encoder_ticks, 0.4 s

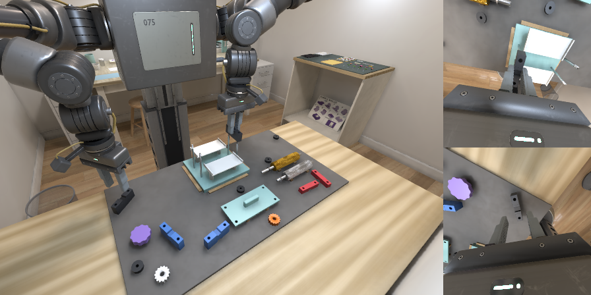R joints 106 41 -124 127 -64 -4 39, 415 -288 92, 0 0 -100, -75 -67 0, 40. L joints 114 10 -118 123 -56 9 21, 407 88 151, -3 -2 -100, 4 -100 2, 15. Torso joints 769. Base. Camera 880 -238 497, -69 41 -59, 50 87 1
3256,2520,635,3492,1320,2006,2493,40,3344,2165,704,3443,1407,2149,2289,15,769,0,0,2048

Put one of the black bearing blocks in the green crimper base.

3256,2520,635,3492,1320,2006,2493,40,3324,2162,695,3437,1408,2129,2283,0,769,0,0,2048
